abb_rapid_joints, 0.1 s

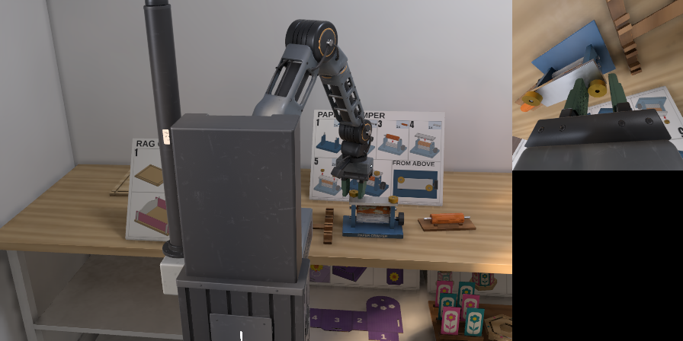R joints 31 31 119 0 30 -15, 395 -203 113, 0 0 -100, 27 96 0, 35. Torso joints 563. Base. Camera -1130 -235 799, 91 19 -37, 19 -98 -4
MoveAbsJ [31.2,31.4,118.7,-0.1,30.2,-15.3], vmax, fine, tool0;
g_MoveTo 35.1;
Set_torso [562.7];
Set_base [0.0,0.0,0.0];

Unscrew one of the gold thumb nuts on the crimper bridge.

MoveAbsJ [31.3,31.4,118.7,0.1,30.1,13.6], vmax, fine, tool0;
